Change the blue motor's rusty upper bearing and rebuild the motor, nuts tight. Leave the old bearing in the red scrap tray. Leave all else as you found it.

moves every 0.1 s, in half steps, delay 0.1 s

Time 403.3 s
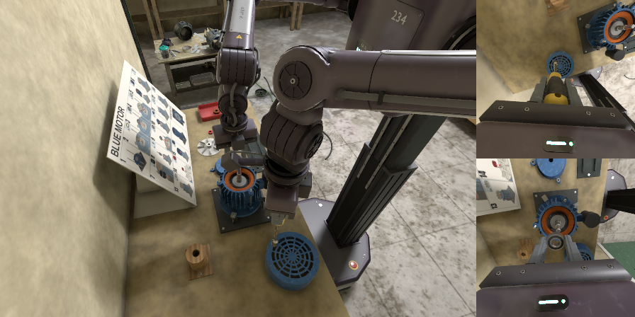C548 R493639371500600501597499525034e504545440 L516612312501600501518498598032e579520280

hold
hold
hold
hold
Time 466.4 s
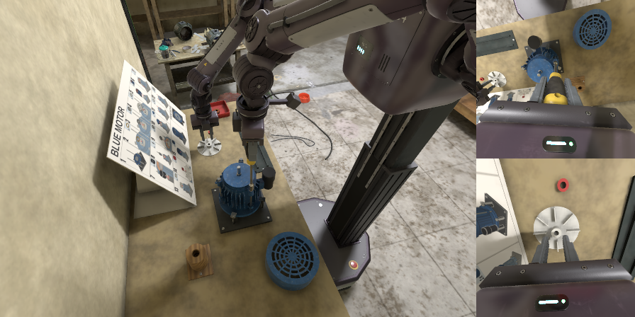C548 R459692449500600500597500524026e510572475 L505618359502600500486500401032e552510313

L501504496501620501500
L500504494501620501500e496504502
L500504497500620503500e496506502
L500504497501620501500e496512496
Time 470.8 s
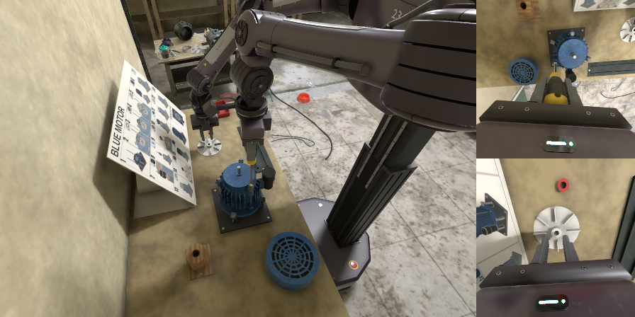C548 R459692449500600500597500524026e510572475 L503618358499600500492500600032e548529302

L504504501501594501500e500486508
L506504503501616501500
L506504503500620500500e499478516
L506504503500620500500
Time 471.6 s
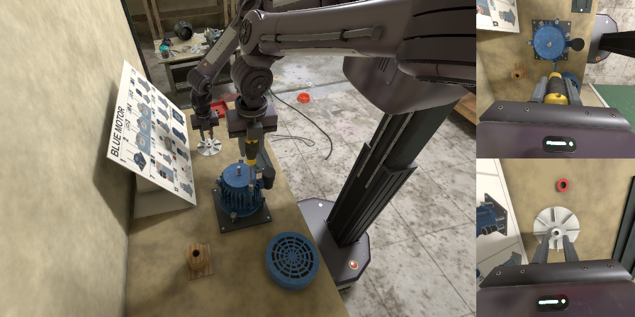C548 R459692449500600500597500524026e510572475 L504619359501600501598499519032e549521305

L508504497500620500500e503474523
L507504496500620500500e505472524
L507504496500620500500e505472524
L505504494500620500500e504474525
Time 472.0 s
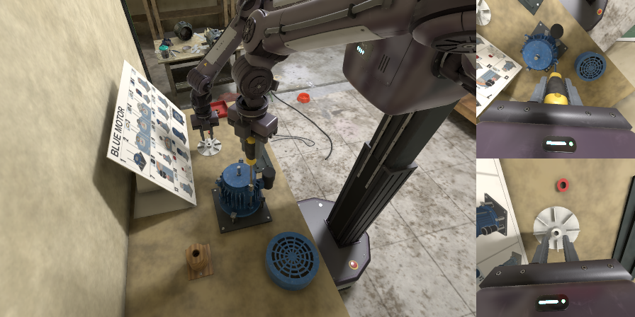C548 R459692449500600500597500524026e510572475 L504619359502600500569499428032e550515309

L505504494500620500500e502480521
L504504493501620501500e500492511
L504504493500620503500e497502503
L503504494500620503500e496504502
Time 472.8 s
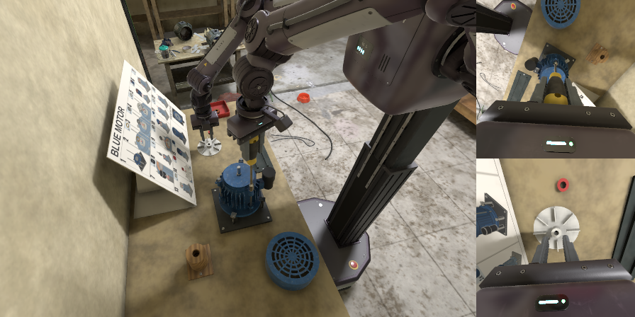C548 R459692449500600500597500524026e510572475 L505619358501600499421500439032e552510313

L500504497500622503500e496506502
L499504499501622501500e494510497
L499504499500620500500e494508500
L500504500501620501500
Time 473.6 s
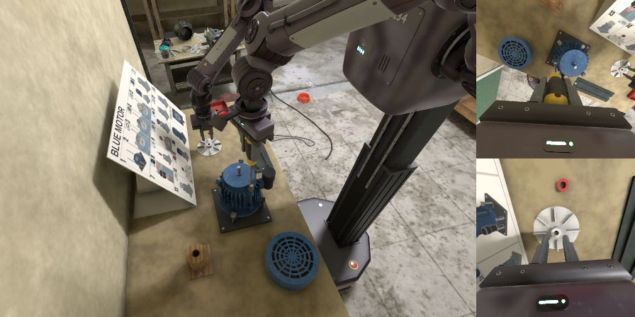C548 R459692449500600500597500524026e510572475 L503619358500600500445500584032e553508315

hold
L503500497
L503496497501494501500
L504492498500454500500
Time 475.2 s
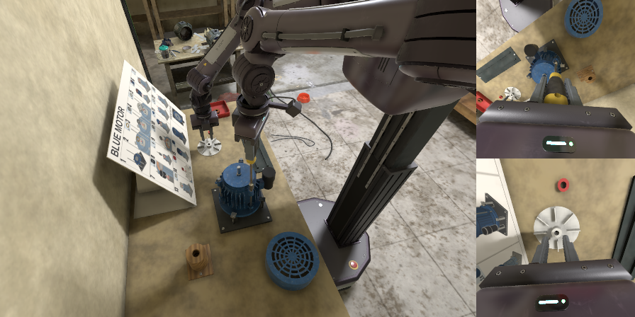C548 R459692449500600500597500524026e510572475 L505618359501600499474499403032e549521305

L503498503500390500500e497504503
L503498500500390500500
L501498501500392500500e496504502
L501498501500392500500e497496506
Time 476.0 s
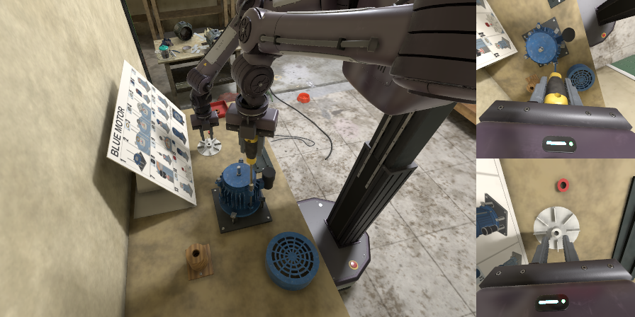C548 R459692449500600500597500524026e510572475 L504618359501600501598499483032e548524304

L500498497500390500500e499498504
L500498497500390500500e499502501
L501498499500390500500e497500503
L501498496500390500500
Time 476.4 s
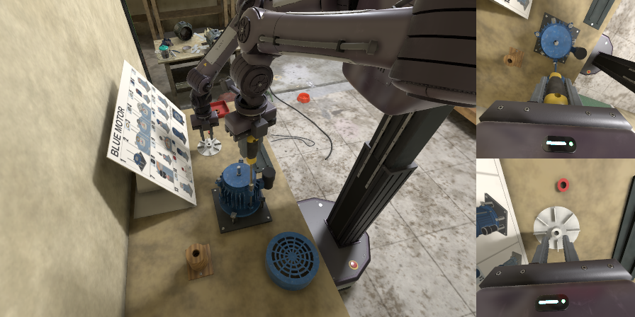C548 R459692449500600500597500524026e510572475 L503618359500600501585499552032e548525304

L501498496499392501500e499498504
L503500494500392500500e499498504
L504500496500398500500
L504506496500436500500
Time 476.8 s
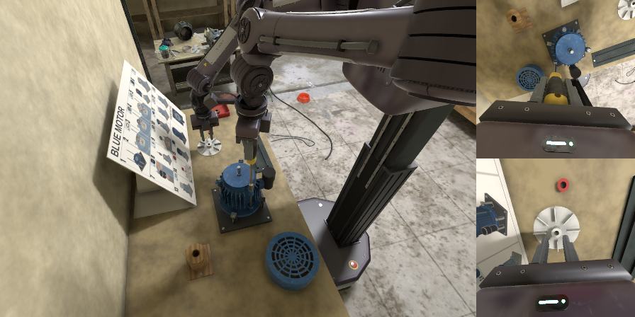C548 R459692449500600500597500524026e510572475 L503618359499600500519500598032e548524304

L503510497500478500500
L501506499
hold
hold
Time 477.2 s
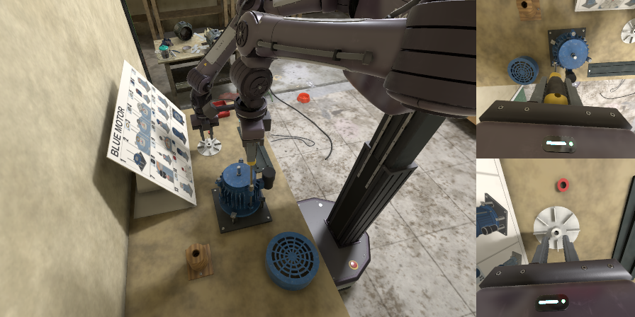C548 R459692449500600500597500524026e510572475 L503619358500600500490500600032e548527303

hold
L504504498501526501500
L504504498501550501500e502490504
L503504500501560501500
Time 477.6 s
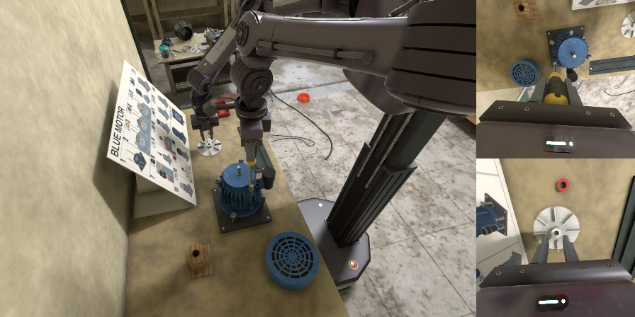C548 R459692449500600500597500524026e510572475 L503619358500600500503500600032e548527303

L503504500500560500500
L504504501500560500500
L504504501500560500500e500488508
L506504500501562501500
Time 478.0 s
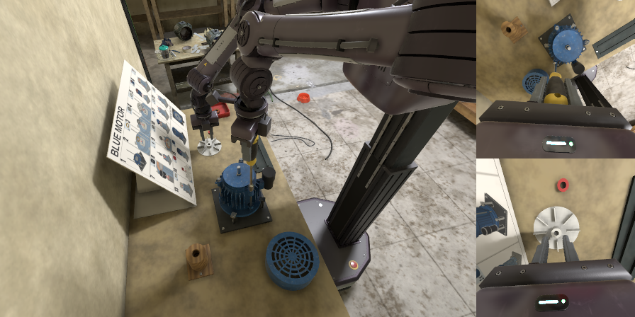C548 R459692449500600500597500524026e510572475 L503619359500600501545500589032e548524304

L506504500501562501500
L507504501500560500500
L506504503500560500500e499486513
L506504500500562500500
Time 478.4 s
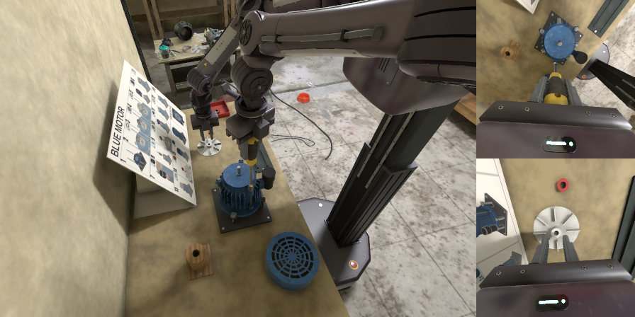C548 R459692449500600500597500524026e510572475 L503619359500600501579500561032e549521305

L506504500500562500500
L506504500501560501500
L506504500501560501500
L506504500500562500500e499486516
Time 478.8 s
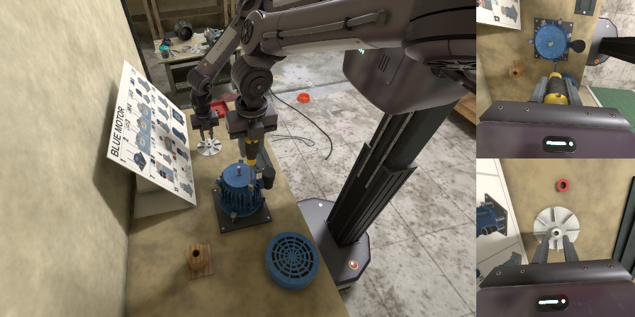C548 R459692449500600500597500524026e510572475 L504619359500600501597500526032e549518307

L506504500500562500500
L506504500500560500500
L504504498501560501500
L504504498501562501500e502488513
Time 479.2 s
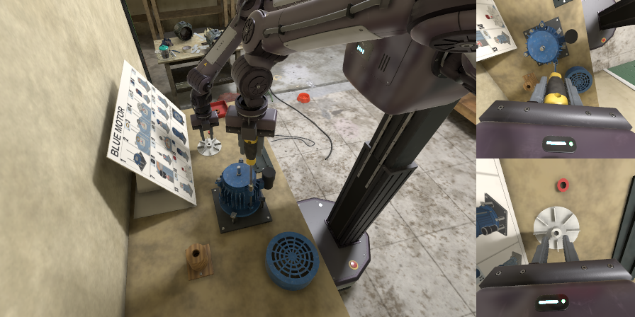C548 R459692449500600500597500524026e510572475 L504619360501600501598499482032e550515310

L504504496501562501500
L504504496501560501500
L504504496501560501500
L503504497499562501500
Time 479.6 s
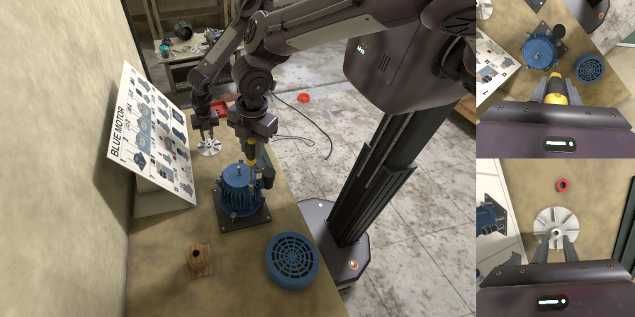C548 R459692449500600500597500524026e510572475 L504619359501600501577499437032e551512312

L503504497499562501500e496502504
L504504496500560503500
L505504494501560501500
L505504494501560501500e497506500
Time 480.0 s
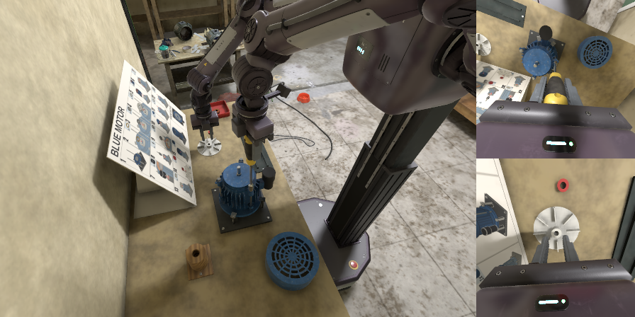C548 R459692449500600500597500524026e510572475 L505619359502600500542500409032e551511313

L504504496499560501500e494508500
L504504496499560501500
L505504494500562500500e494506500
L505504494500562500500e494506500
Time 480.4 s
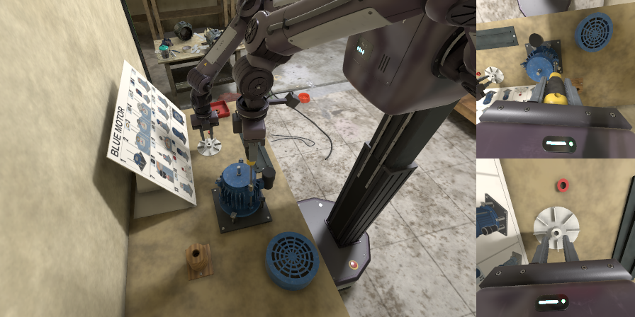C548 R459692449500600500597500524026e510572475 L505619359501600500499500400032e552510313

L504504493500560500500e497500506
L504504496499560501500e494508500
L504504496499560501500
L504504496500560500500
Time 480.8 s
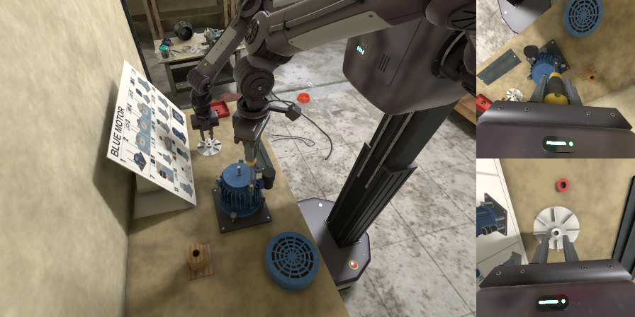C548 R459692449500600500597500524026e510572475 L505619358501600500461500408032e552511312

L504504496500560500500e495502506
L504504496499560501500e493508502
L504504496500560500500
L503500497499560499500
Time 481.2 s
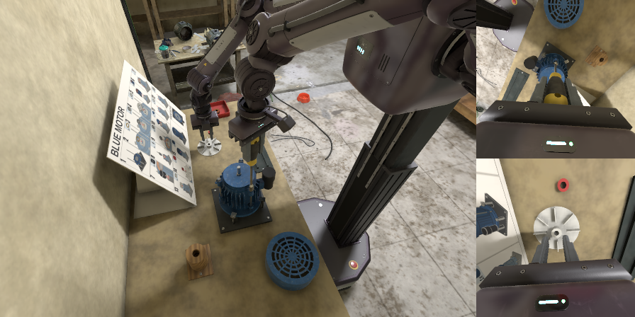C548 R459692449500600500597500524026e510572475 L505620358500600500421500438032e552511312

L504496498499560499500e495504506
L504496498497560500500
L504496498500560500500
L503496497500560500500e494508500
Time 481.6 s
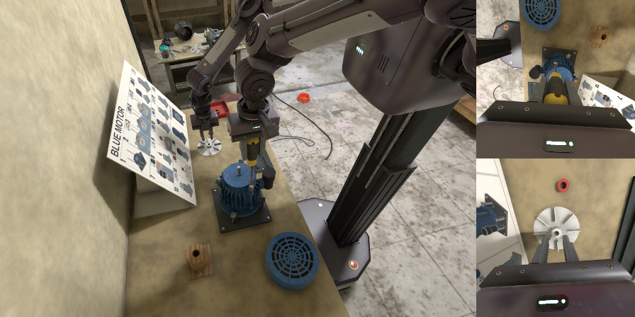C548 R459692449500600500597500524026e510572475 L504620358500600499402500478032e552510312

L503496500499558499500
L503496500499544499500
L503496500500530500500
L503496500500522500500
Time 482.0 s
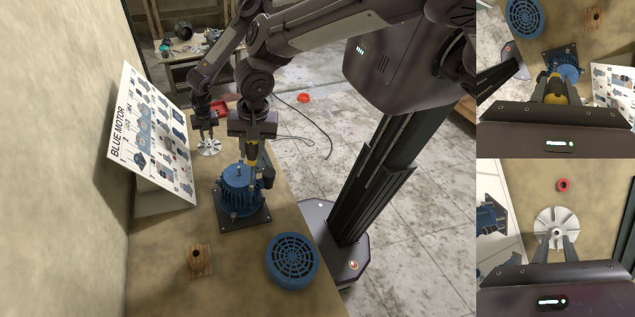C548 R459692449500600500597500524026e510572475 L504620358499600499401500514032e552510313

L503496500500522500500
L503496500500522500500
L503496500500522500500e493510496
L503496500501522499500
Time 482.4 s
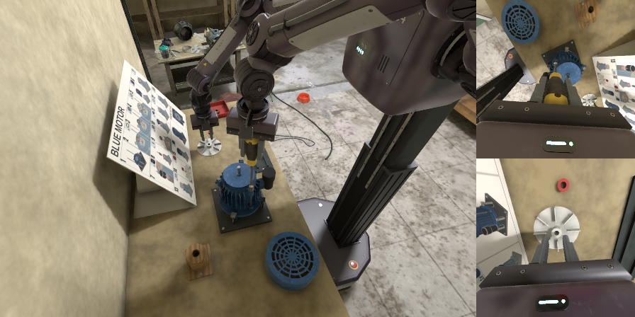C548 R459692449500600500597500524026e510572475 L504620358499600499404500528032e552509314

L503496500501522499500e494510495
L503496500500522500500
L503496500500522500500
L503496500500524500500
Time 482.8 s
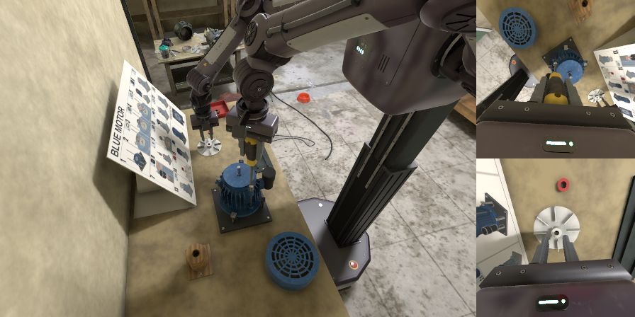C548 R459692449500600500597500524026e510572475 L504620358499600499408500540032e551511312

L504496501500524500500
L503496500500522500500
L503498497500496500500
L503498497
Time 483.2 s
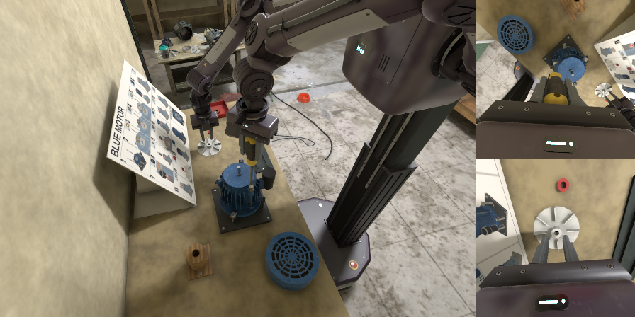C548 R459692449500600500597500524026e510572475 L504620358500600499415500553032e551510313

hold
hold
hold
L503498497501510501500
L503498497501522501500
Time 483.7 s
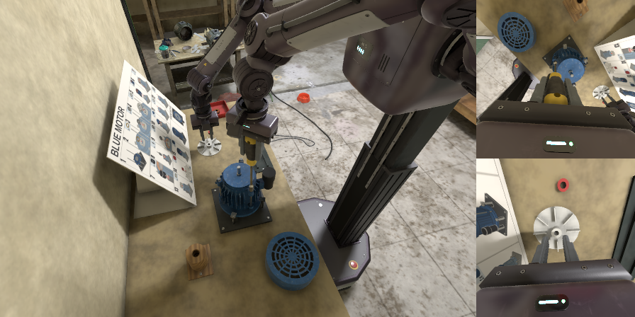C548 R459692449500600500597500524026e510572475 L504620358500600499413500550032e551511313

L503498497501524501500
L503498500500520503500
L503498500499514501500
hold
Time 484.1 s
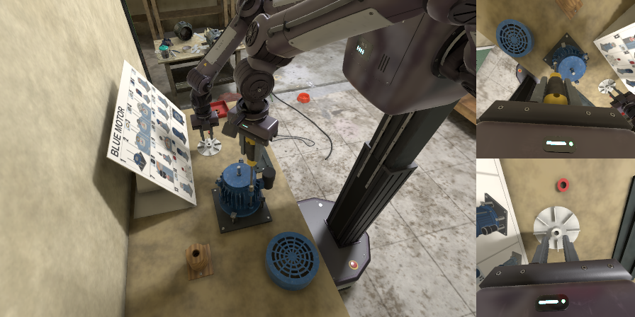C548 R459692449500600500597500524026e510572475 L504620358499600500420499560031e552510313

L503498497500506500500
hold
hold
L503498497500512503500
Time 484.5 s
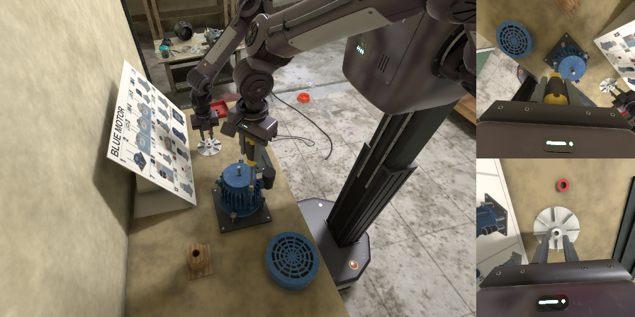C548 R459692449500600500597500524026e510572475 L504620358499600500422500562031e552510313

L501498499500520503500
L501498499500520503500
L501498499500518503500
hold
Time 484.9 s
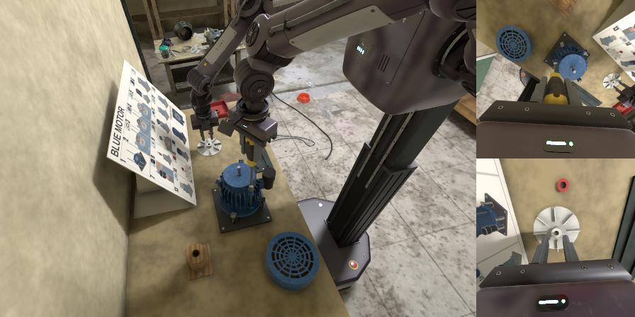C548 R459692449500600500597500524026e510572475 L504620358499600500428499569031e552509313

hold
L501498499499518501500
L501498499500530500500
L503498500500530500500
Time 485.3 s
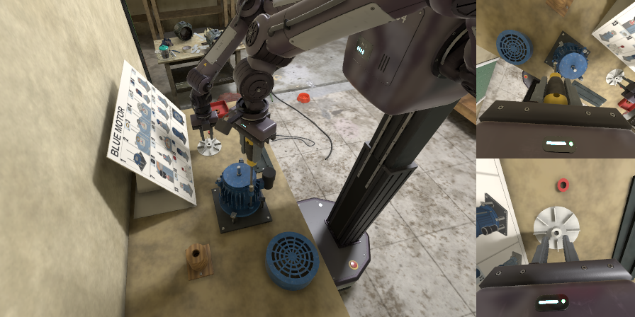C548 R459692449500600500597500524026e510572475 L504620358499600500433499574031e552509314

L503498500499526501500
hold
L504498498500508500500
hold
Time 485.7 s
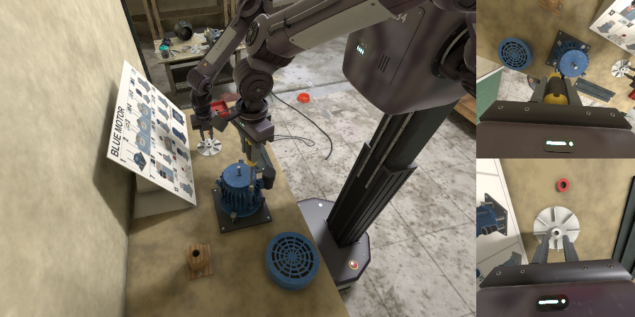C548 R459692449500600500597500524026e510572475 L503620358499600500445500584031e552508315

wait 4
L506498500
hold
hold
hold
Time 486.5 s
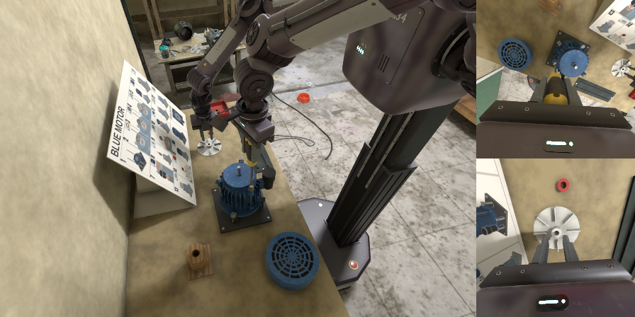C548 R459692449500600500597500524026e510572475 L503620358499600500446500584031e553508315

L504492498500498500500
L506488500500484500500
L506484497500446500500
L506486497500408500500
L507496496500392500500
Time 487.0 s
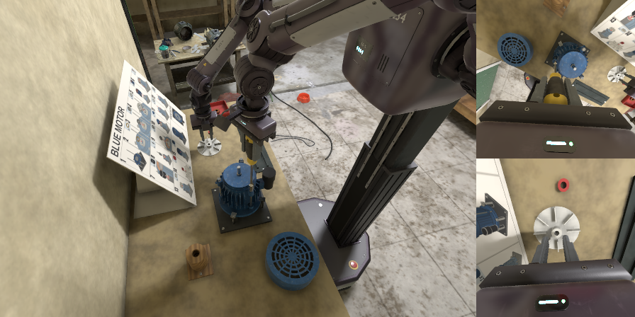C548 R459692449500600500597500524026e510572475 L504619358499600499437500578031e553508314

L507500496500390500500e490526485
L506500497500388500500e491524486
L506498497500388500500
L506498500500390500500
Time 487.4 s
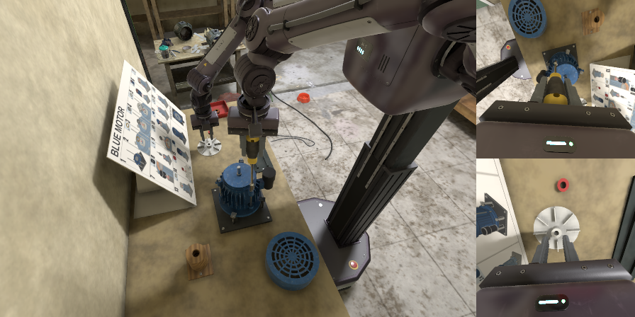C548 R459692449500600500597500524026e510572475 L505618358500600498400500497031e551513310

L507498501499390501500
L507498501499390501500e490524490
L506498500501390501500
L504498501501390501500
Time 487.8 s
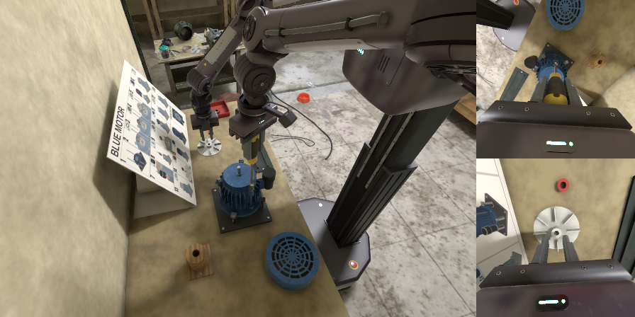C548 R459692449500600500597500524026e510572475 L505618358501600498435499424031e550519306

L504500501500390500500e490524496
L503500503500390500500e492516500
L503498503500390500500e496504504
L503498503500390500500
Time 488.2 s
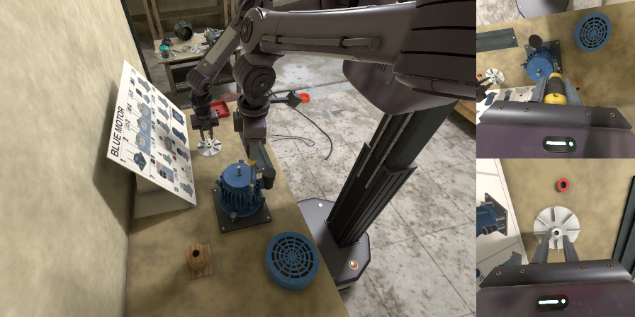C548 R459692449500600500597500524026e510572475 L505618358501600500503500400031e549523304

L503498503500398500500e497500506
L503506500500436500500
L503510497
Le496502504
